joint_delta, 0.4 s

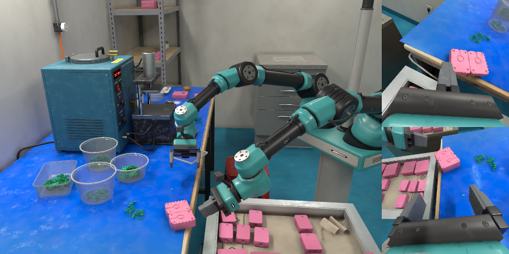R joints -5 72 47 55 42 80, 872 -2 96, 41 79 -45, 89 -46 2, 94. L joints 8 67 50 65 10 87, 937 282 76, 86 -21 -47, -23 -97 1, 0. Camera 1346 1050 710, -40 -84 -37, -90 44 -2

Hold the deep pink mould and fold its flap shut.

R498541433499513522500 L500500499500501500500
